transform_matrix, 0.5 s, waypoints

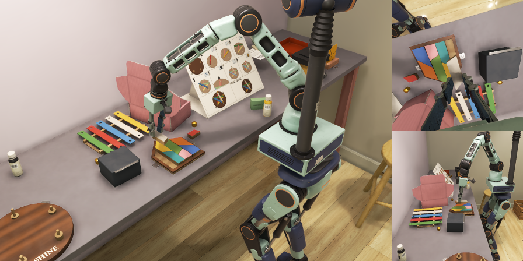R 426 408 151, 18 2 -98, 0 100 2, 28. Base. Camera -663 1219 1124, 59 -56 -59, -70 -71 -2
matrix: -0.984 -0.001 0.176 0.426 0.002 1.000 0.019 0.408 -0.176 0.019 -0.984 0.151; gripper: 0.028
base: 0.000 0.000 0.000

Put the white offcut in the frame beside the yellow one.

matrix: -0.984 -0.003 0.177 0.424 0.002 1.000 0.025 0.409 -0.177 0.025 -0.984 0.087; gripper: 0.000
